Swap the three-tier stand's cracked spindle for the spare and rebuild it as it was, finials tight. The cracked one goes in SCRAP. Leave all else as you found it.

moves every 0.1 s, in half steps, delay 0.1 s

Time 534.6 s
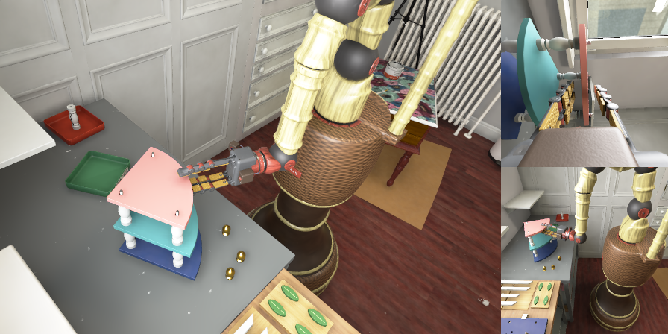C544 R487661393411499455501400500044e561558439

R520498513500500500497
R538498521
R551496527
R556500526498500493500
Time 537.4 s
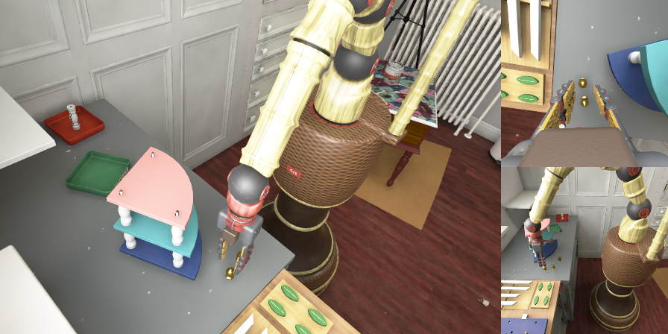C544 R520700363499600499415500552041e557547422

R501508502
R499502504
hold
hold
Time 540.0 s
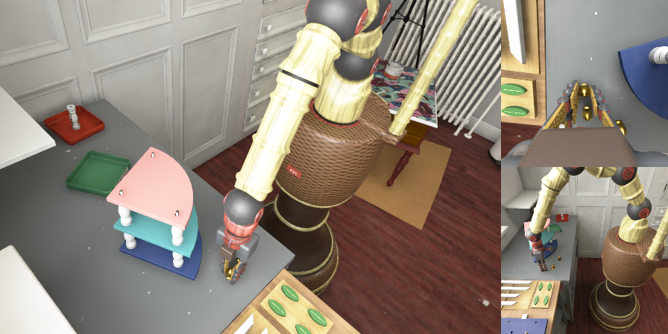C544 R521714363500600500415500553023e553558415

hold
hold
hold
R500488502
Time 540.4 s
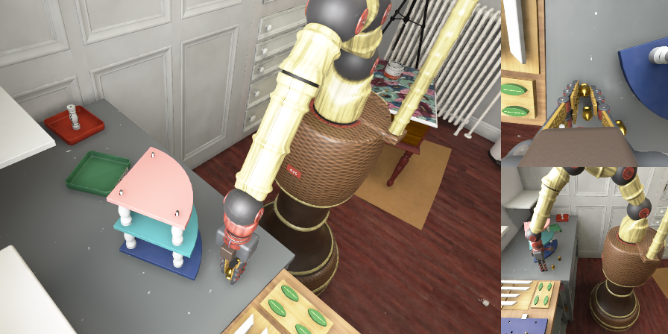C544 R521714363500600500415500553022e553558415

R500476502
R498452501500494500500
R495432503500486500500
R485410503500470500500
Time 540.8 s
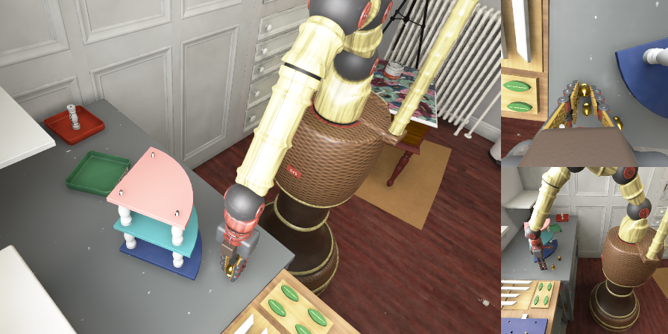C544 R520708363500600500414500551022e554555417

R478398505500456498500
R472390504500446498500
R472390504500442500500
R472390504500440500500
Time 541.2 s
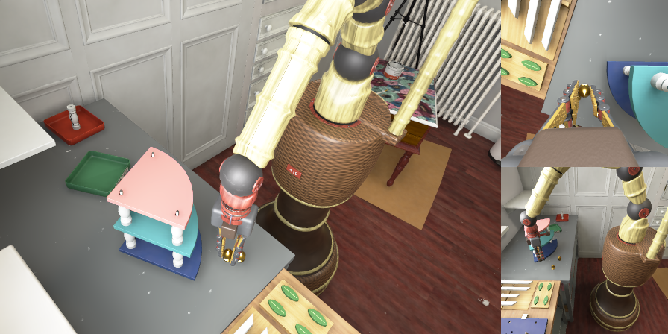C544 R516689363500600500403500522022e556544424

R474390504500438500500
R470392503500434500500
R468396505500430500500
R462402503500422500500
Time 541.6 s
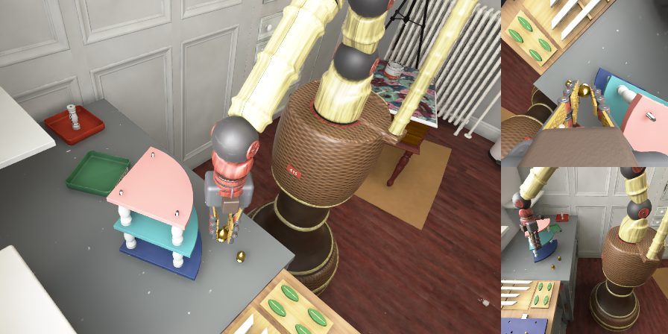C544 R511670364500600500401500484022e559535432

R460412505500412500500
R456426504501402502500
R453440505500398502500
R453454505500394500500
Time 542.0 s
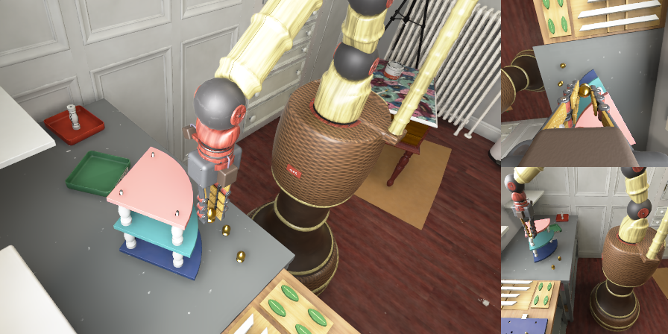C544 R502652364500600500433500425022e559530437

R452466505500392500500
R452472505500392502500
R454476503500398502500
R461478507500410500500
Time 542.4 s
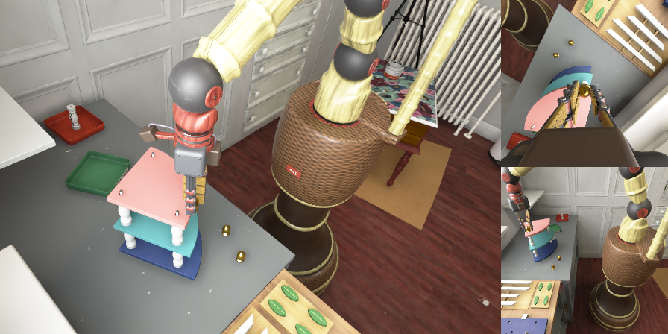C544 R492645364500600500501500400022e555530437

R468484507500424500500
R476494505498442501500
R483508504500458502500
R491516504500476500500
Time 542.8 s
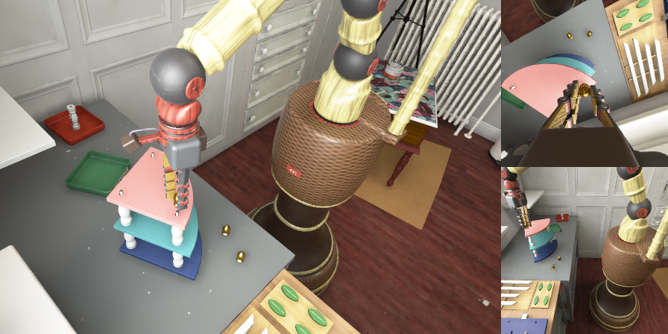C544 R486644365500600500547500412022e552532437

R495516503
R500508502
hold
hold
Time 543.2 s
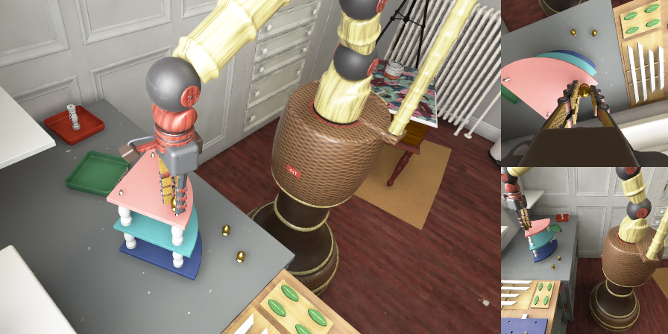C544 R485647365500600501554500416022e551534436

hold
hold
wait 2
R501504504
R501510504
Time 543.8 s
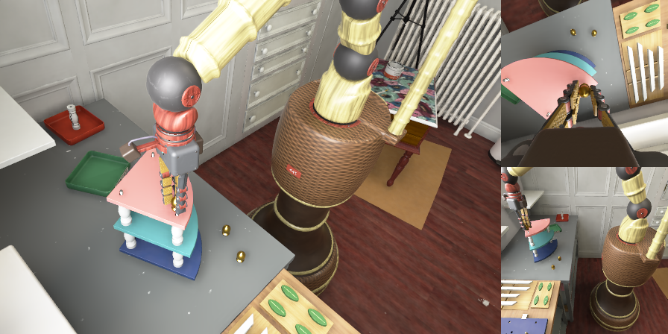C544 R485647364500600501553500415022e551533436

R501514504
R500512502
R501512502
R501512504
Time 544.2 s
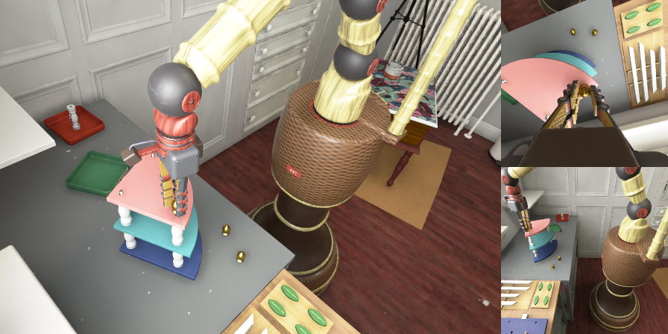C544 R485650365500600501553500415022e550534435

R501508504
R499506504
hold
hold
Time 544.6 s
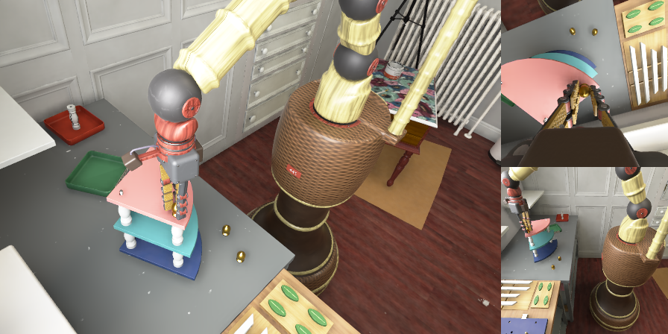C544 R486652365500600500553500415022e550535435

R499500504500514500500
R499500504500534500500
R499502504500566502500
R499502504500592502500
